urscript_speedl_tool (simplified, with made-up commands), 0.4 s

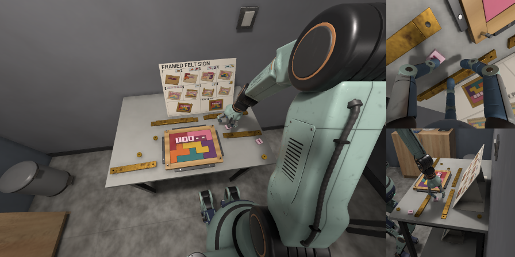R 192 615 440, -15 97 19, -57 -24 79, 46, tips 0 -33 147, 26 15 146, -26 15 146. Base. Camera 656, 0 85 53, 100 0 0

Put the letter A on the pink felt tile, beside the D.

speedl(in_tool([0.000, -0.022, -0.044, 0.34, -0.12, 1.29]), a=5)
rq_move(168)
set_thumb([0.000, 0.009, -0.003])
set_index([0.000, 0.000, 0.000])
set_middle([0.000, 0.000, 0.000])
set_base([0.000, 0.000, 0.000])
